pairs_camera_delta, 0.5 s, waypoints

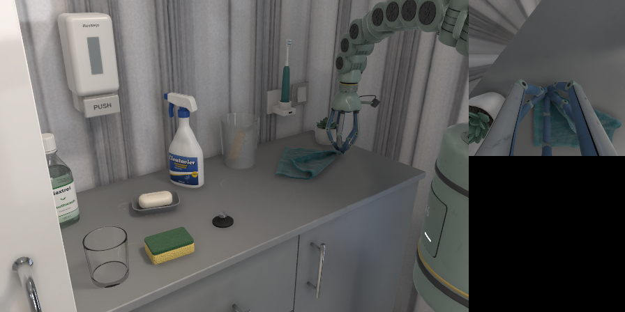R 366 -28 1352, 0 92 38, -90 17 -39, 2, tips 0 -6 191, 6 -2 191, 4 5 189, -5 7 191, -8 -3 191. Camera 535, 0 -92 -39

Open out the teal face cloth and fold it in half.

position x=+0 y=+11 z=+4 rotation rx=+0.0 ry=-0.1 rz=+0.0 grip=+67 thumb thumb_x=+0 thumb_y=+41 thumb_z=-25 index index_x=-51 index_y=+17 index_z=-37 middle middle_x=-29 middle_y=-40 middle_z=-33 ring ring_x=+31 ring_y=-43 ring_z=-35 little little_x=+51 little_y=+17 little_z=-37
